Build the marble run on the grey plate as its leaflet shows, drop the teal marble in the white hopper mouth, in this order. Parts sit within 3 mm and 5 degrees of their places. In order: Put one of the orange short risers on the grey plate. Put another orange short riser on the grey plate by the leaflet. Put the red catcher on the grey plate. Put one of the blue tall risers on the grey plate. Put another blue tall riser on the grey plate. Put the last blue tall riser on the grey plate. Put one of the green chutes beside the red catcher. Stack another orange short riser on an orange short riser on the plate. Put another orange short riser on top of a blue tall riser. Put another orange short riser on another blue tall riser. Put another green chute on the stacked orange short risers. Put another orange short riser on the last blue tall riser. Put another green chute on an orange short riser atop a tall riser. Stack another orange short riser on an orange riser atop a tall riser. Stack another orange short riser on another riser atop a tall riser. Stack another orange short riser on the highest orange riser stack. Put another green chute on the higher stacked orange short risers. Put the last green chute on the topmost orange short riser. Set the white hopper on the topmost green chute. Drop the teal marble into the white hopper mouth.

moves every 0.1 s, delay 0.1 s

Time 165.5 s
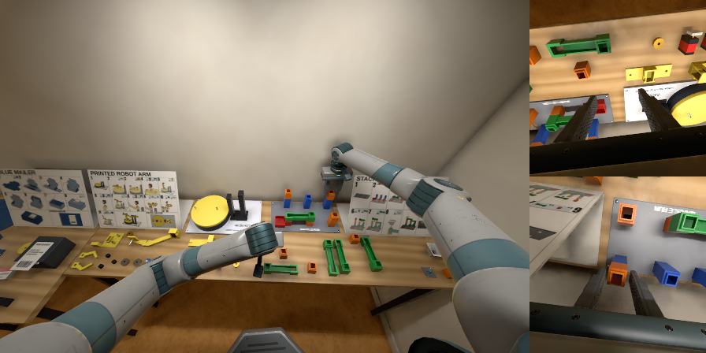C543 R586676401507600500400507503045e613593323 L499670335500591542400500498078e422642292

R482446459500500501500e533479485
R476460440500501502500
R473481424499501503500
R475498416499501503525
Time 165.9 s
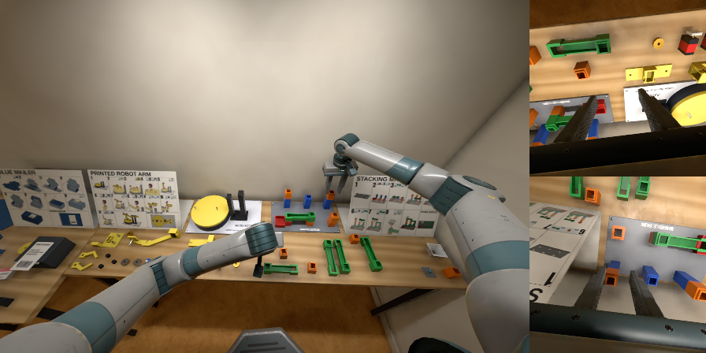C543 R581661389507600501400506504045e623587319 L499670335500591542400500498078e422642292

R483512413499501503500
R492523413499501503500
R504533416498501503500e537509454
R513541419498501503500
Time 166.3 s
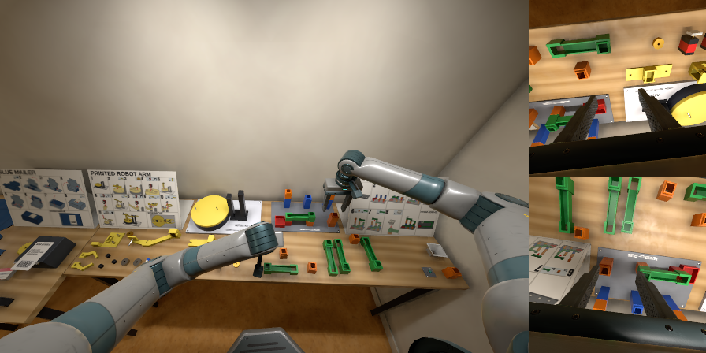C543 R577665364504600501400504505070e635589307 L499670335500591542400500498078e422642292

R519546424498501503500
R522549429499501503500
R519545442
R514540456
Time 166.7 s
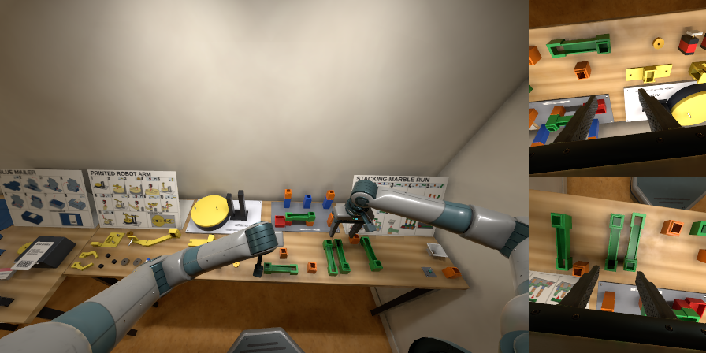C543 R582679342501600500400501506070e645592292 L499670335500591542400500499078e422642292

R508527473
hold
hold
hold
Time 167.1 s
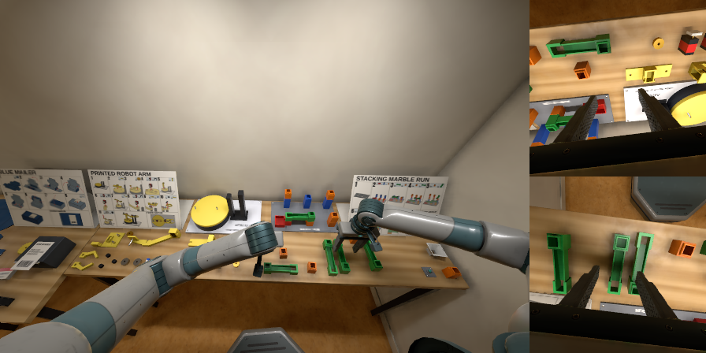C543 R585687333500600500400500506070e649593285 L499670335500591542400500498078e422642293

hold
hold
R499500498500500500471
R499504499
R499514499
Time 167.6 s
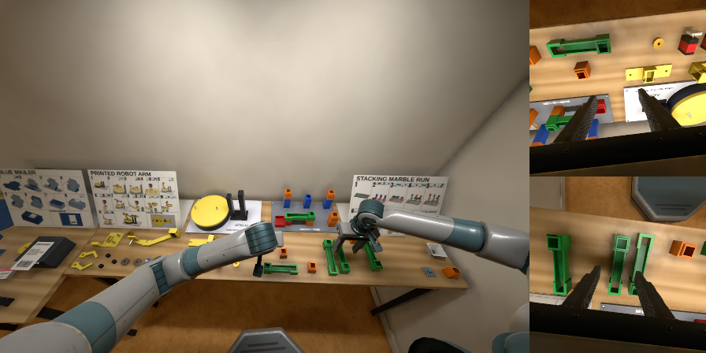C543 R585687333500600500400500506049e649593284 L499670335500591542400500498078e422642292

R499525499
R499531499
R499532499
R500527499
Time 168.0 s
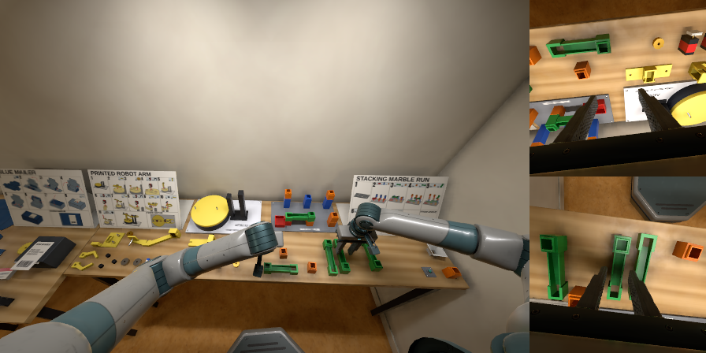C543 R585694333500600500400500506041e648596285 L499670335500591542400500498078e422642292

R499522498
R499514499e496505503
R499509499
hold
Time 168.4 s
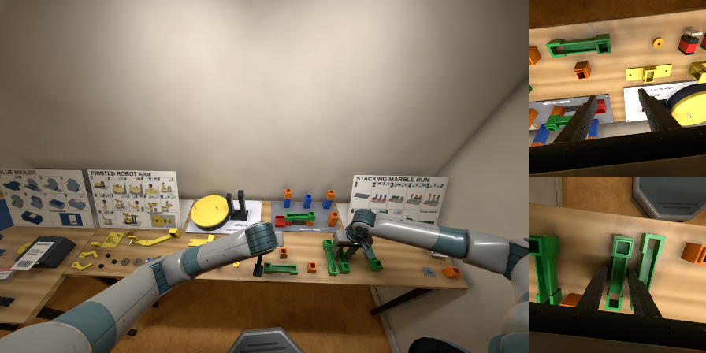C543 R585702333500600500400500506041e646600285 L499670335500591542400500498078e422642292

hold
hold
R499499499500500500460
hold
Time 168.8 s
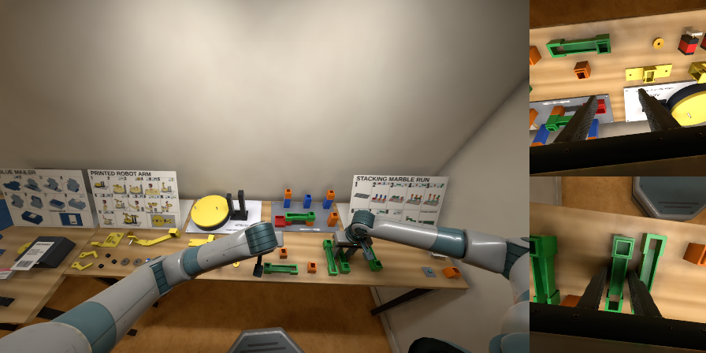C543 R585703333500600500400500506041e646600285 L499670335500591542400500498078e422642292

hold
hold
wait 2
R499486499
R499470499
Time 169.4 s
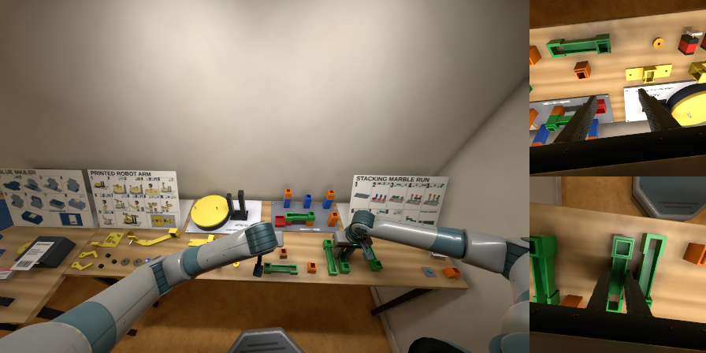C543 R585703333500600500400500506023e646600285 L499670335500591542400500498078e422642292

R499448501500498500500
R498432504500495500500
R494429513500484500500
R491434523500472500500
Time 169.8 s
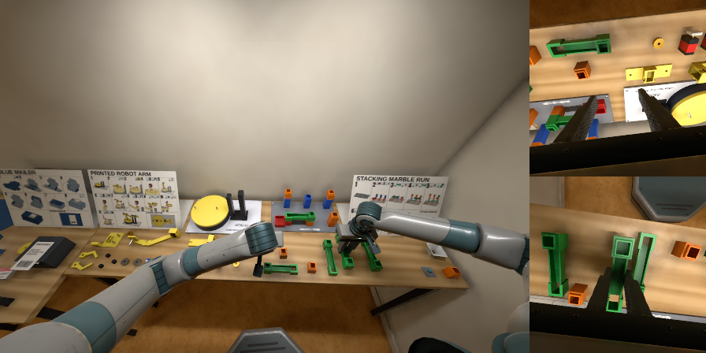C543 R585688334500600500400500503023e649595285 L499670335500591542400500498078e422642292

R488450532500462500500
R487464538500457500500e486488531
R486477539500456500500e482492533
R486485540500455499500
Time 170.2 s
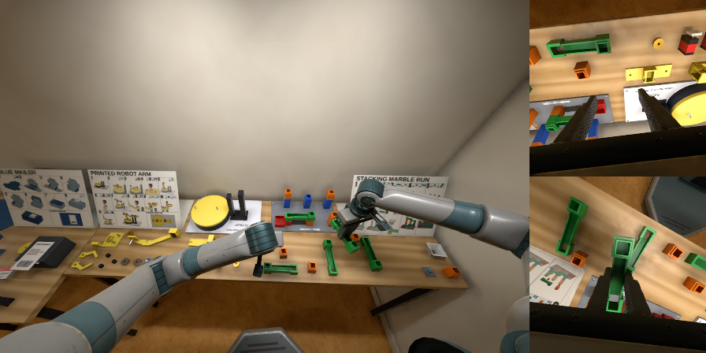C543 R582673343499600500406499466023e648588290 L499670335500591542400500498078e422642292

R486489540500455499500
R485492539501455499500
R485493540501455500500
R485494540501455500500
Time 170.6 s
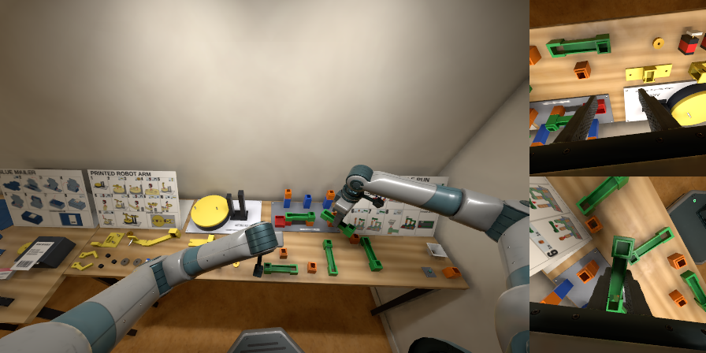C543 R578670356500600500433500426023e642587300 L499670335500591542400500498078e422642292

R486495540501455500500
R487498538501456500500
R488502533501461500500
R490506526501469500500
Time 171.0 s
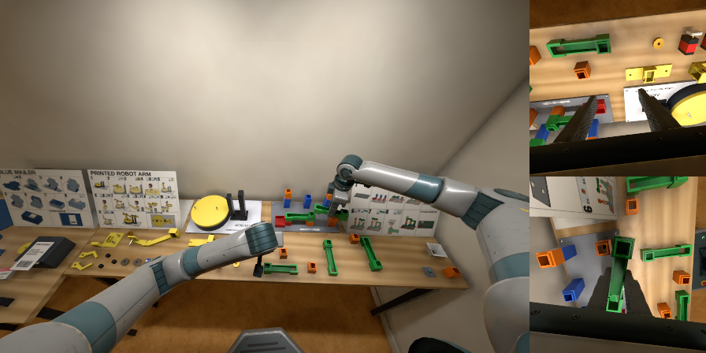C543 R574669368500600500474499403023e635587309 L499670335500591542400500498078e422642292

R493505516501480499500
R496503508
hold
hold
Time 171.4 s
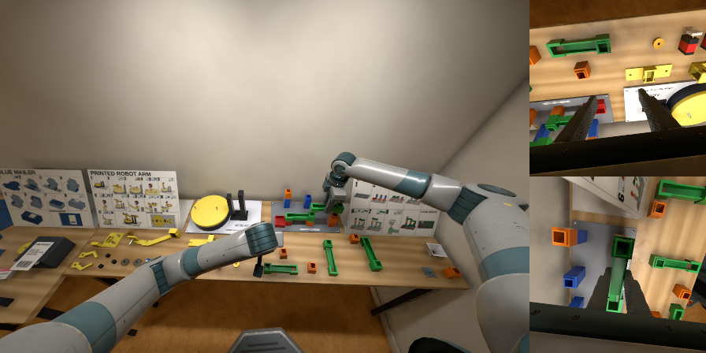C543 R572671373500600500496500400023e630588313 L499670335500591542400500498078e422642292

hold
hold
R499506499500500501500
R499513500
R499519499
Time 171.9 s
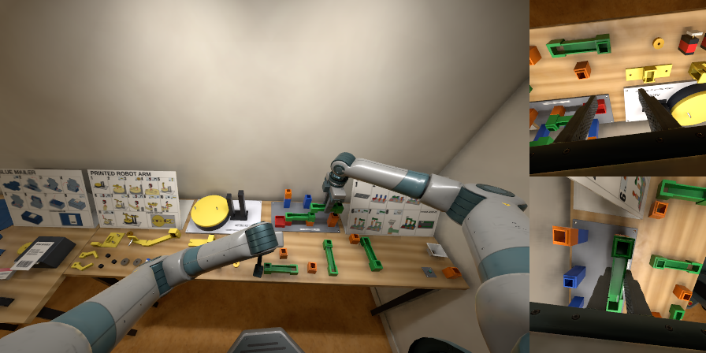C543 R572672374500600500496500400023e630588313 L499670335500591542400500498078e422642292

R499520499e493507503
R499518499
R499515499
R499511499
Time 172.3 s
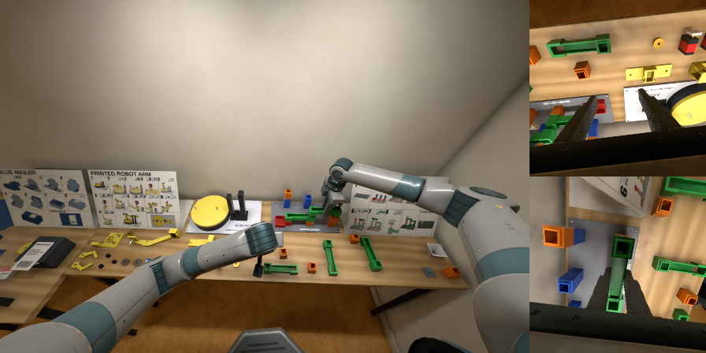C543 R572678374499600500496500400023e629590313 L499670335500591542400500498078e422642292

R499508499
R499505499
hold
R499500499500499500500
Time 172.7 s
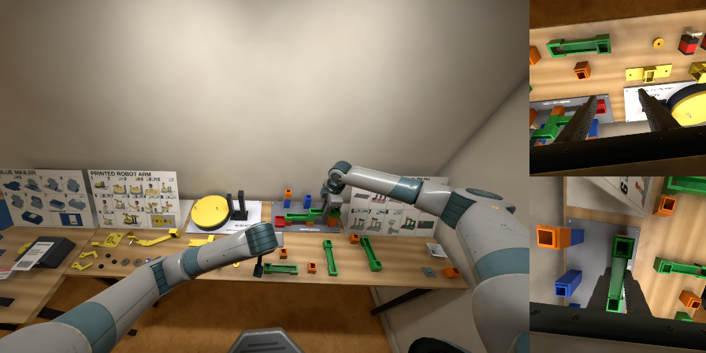C543 R572681374500600500496500400023e628592313 L499671335500591542400500498078e422642292

hold
hold
hold
R499499499500500500500
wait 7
R499499499500500500514
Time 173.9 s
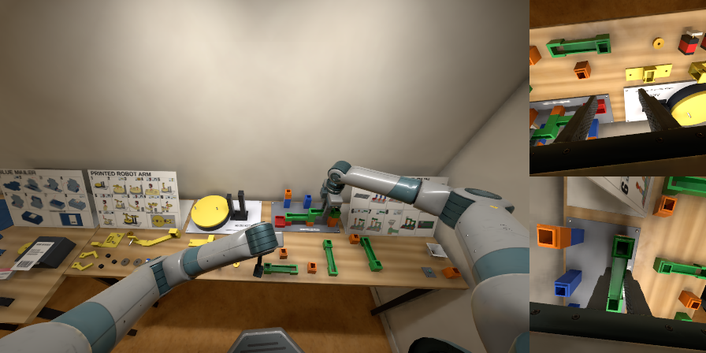C543 R572681374500600500497500400023e628592314 L499671335500591542400500498078e422642292

hold
hold
R499499499
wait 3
R499491499
R499480499
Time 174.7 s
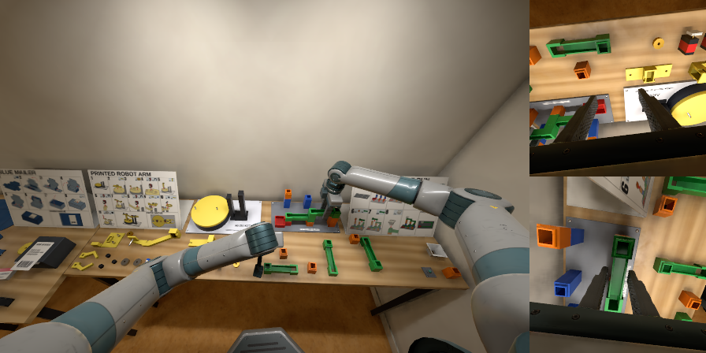C543 R572681374500600500497500400037e627592314 L499671335500591542400500498078e422642292

R500461499
R501444498
R511439491500501500500
R527446482500502500540
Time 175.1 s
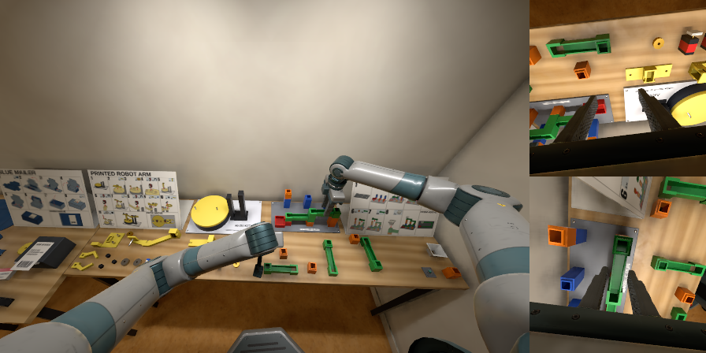C543 R572673374500600500497500400037e629588313 L499671335500591542400500498078e422642292

R543470471500503500500
R554498464499503500500 L500499499
R559522461499503500500
R560537460499503500500e534499454
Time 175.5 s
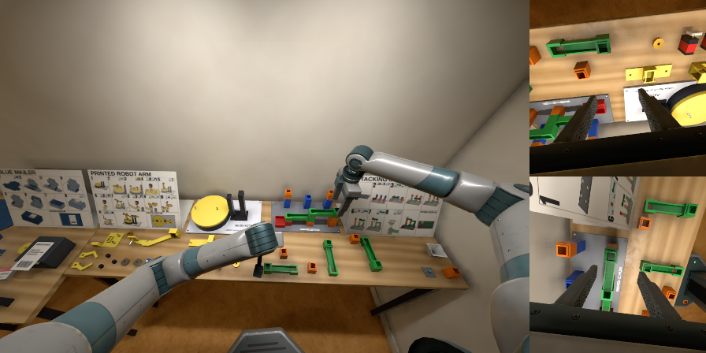C543 R582660368500600501494501400077e640581305 L499671335500591542400500498078e422642292

R557545463500504500500e529501457
R551552466e522504463
R540553473500503500500
R527550481
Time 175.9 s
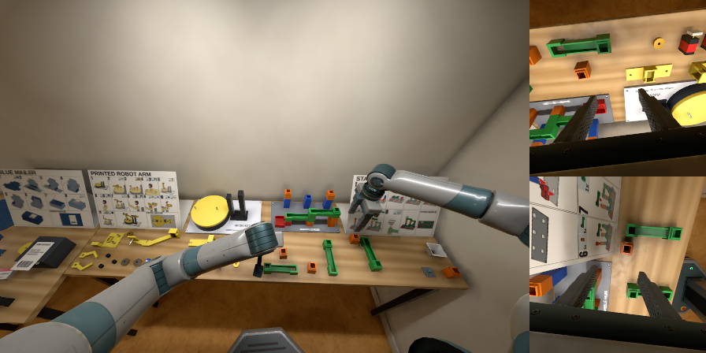C543 R600673357500600500491500400077e649581292 L499670335500591542400500498078e422642292

R515538489
R506523494
hold
hold
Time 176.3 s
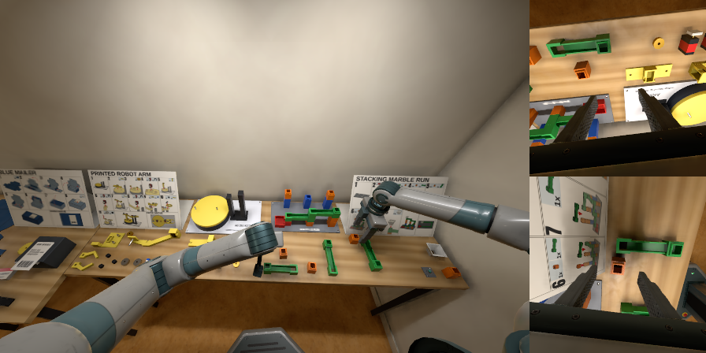C543 R607687352500600499489499401077e651585288 L499671335500591542400500498078e422642292

hold
R499500499500500500464
R499505500500499500500
R499510500500498500500
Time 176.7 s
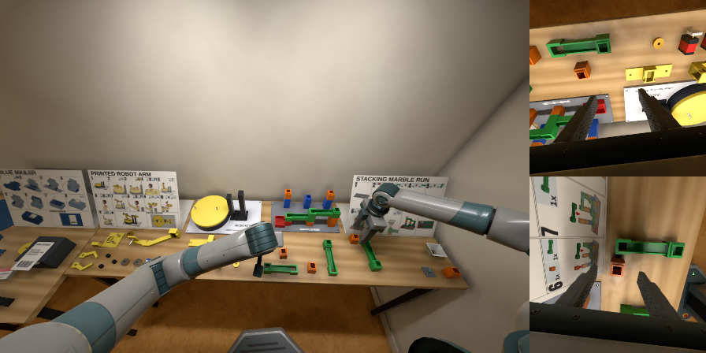C543 R607688352500600500489500401063e651585287 L499671335500591542400500498078e422642292

R499514500
R499515500501498500500
R499513499
R499510499
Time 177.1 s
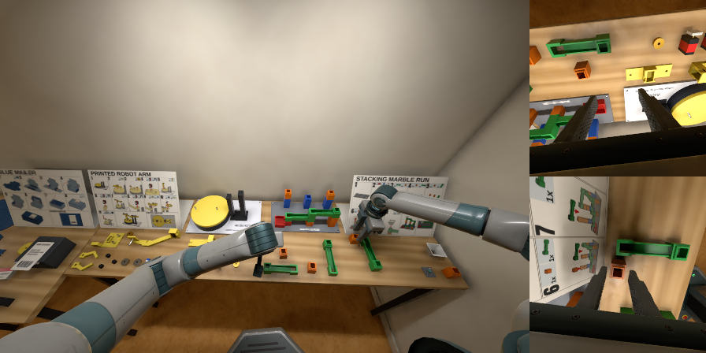C543 R607692352500600500491500400041e650587288 L499671335500591542400500498078e422642292

R499507499
hold
R499502499
hold
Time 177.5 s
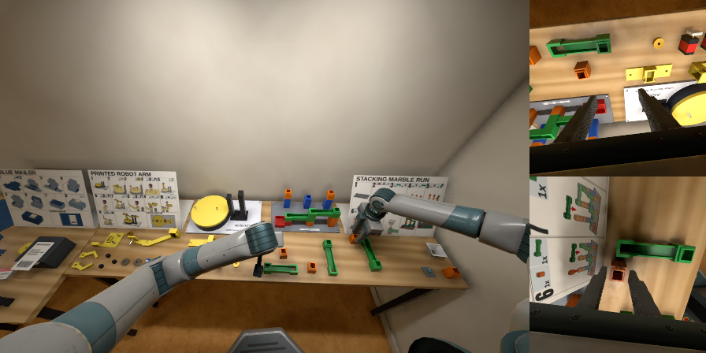C543 R607695352499600500492500400041e649589288 L499671335500591542400500498078e422642292

hold
R499499499500500499460
R499499499500500499460
R499499499500500500473
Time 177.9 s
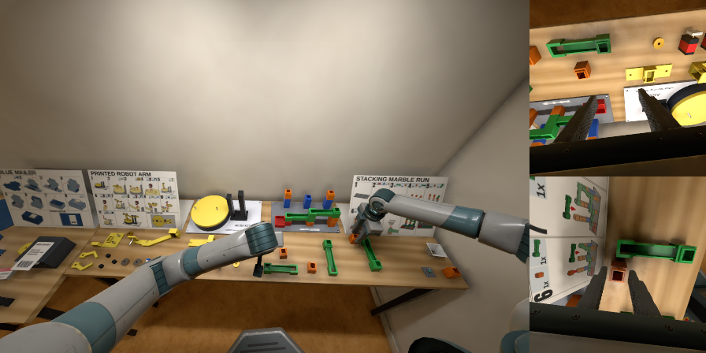C543 R607695352500600500492500400027e649589288 L499671335500591542400500498078e422642292

R499499499500500500500
hold
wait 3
R499486499
R499471499
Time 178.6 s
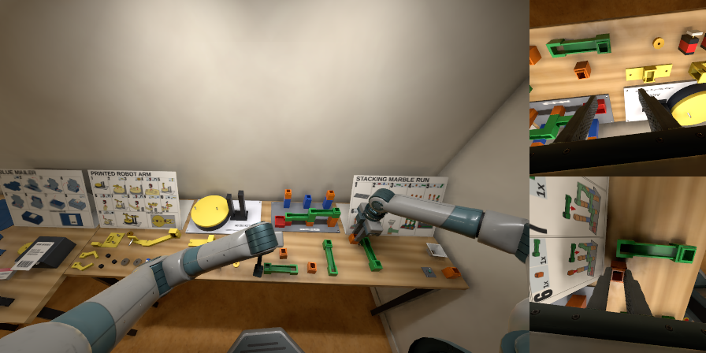C543 R607695352500600500492500400024e649589289 L499671335500591542400500498078e422642292

R499449500
R499432500
R495421500500502500500e512467495
R490417503499506500500
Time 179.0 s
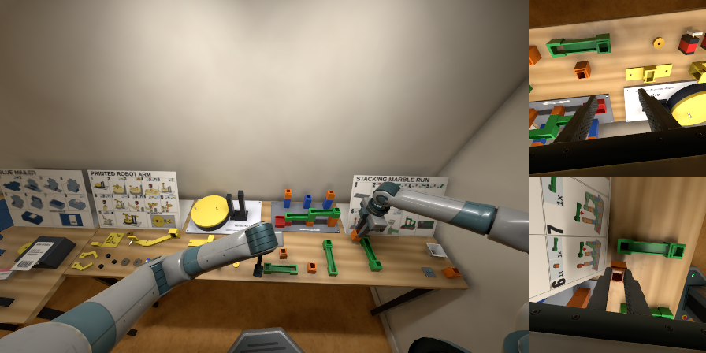C543 R607684352500600501492501400024e651584287 L499671335500591542400500498078e422642292

R476422509499516500500
R462432516499525500500
R447452523499534500500
R439471527499539500500
